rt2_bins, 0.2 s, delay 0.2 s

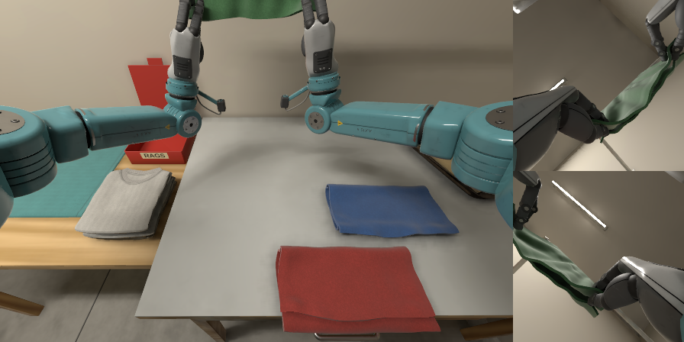R 680 -96 1253, 77 14 63, -64 16 75, 0, tips 14 38 126, 22 52 126, 4 48 126. L 683 116 1242, 77 -13 63, 64 16 -75, 0, tips 13 -36 125, 22 -48 125, 5 -48 124. Base. Head 0 45. Camera 180 0 1298, 71 0 -71, 0 -100 0

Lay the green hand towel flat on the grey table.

0 128 128 128 128 128 128 255 128 128 128 128 128 128 128 128 128 128 128 128 128 128 128 255 128 128 128 128 128 128 128 128 128 90 127 128 128 128
